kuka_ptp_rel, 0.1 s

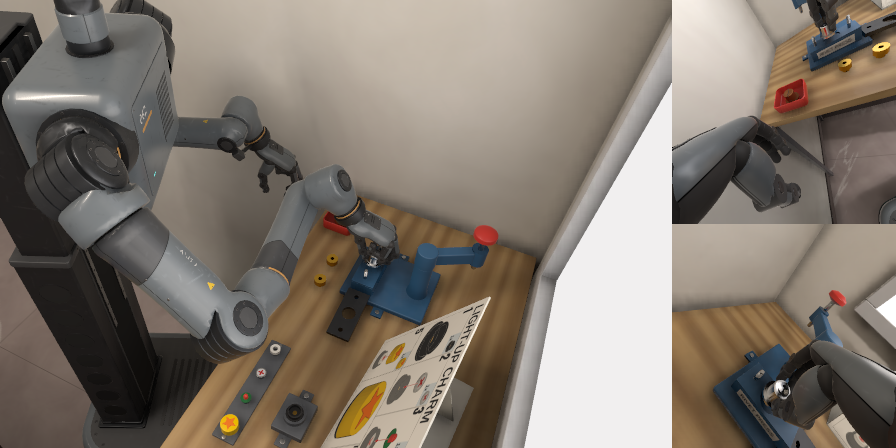R joints 40 30 -69 104 10 -86 87, 537 -6 77, 1 0 -100, 99 -16 1, 19, tips 16 30 123, 25 68 125, 6 63 123, -14 43 56. L joints -42 12 -20 141 -7 -67 15, 314 237 44, -10 -1 -99, -99 -5 11, 40, tips 17 -18 123, 26 -75 124, 6 -75 125, -13 -40 67. Torso joints 728. Base. Camera 385 -759 932, 6 70 -71, 100 -2 6

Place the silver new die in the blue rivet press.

R: PTP_REL {A1 -0.25, A2 0.18, A3 -0.08, A4 0.36, A5 -0.20, A6 -0.08, A7 0.11}
R: GRIP(3.6)
L: GRIP(40.7)
